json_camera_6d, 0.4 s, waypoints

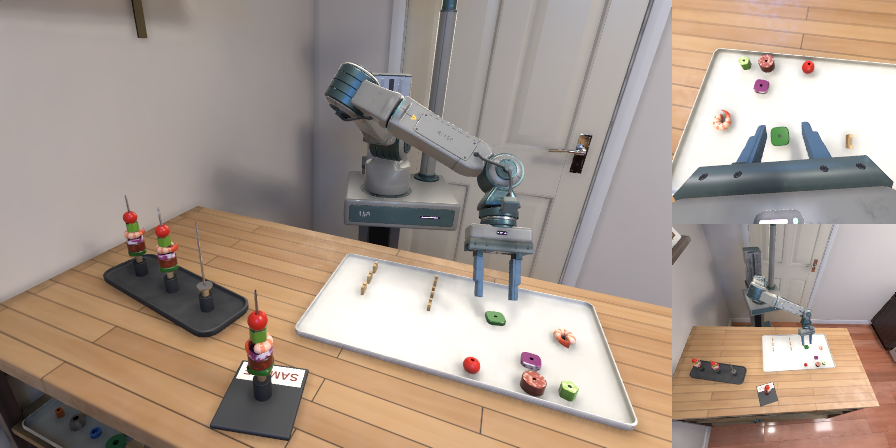R 293 125 706, -10 98 -17, -99 -9 11, 49. Camera 471, 3 -91 -42
{"arm": {"position": [0.293, 0.125, 0.706], "rotation": [-0.093, -0.177, -0.980, -0.990, -0.086, 0.109], "gripper": 0.049}}

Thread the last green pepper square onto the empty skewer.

{"arm": {"position": [0.303, 0.127, 0.705], "rotation": [-0.096, -0.178, -0.979, -0.990, -0.083, 0.112], "gripper": 0.049}}
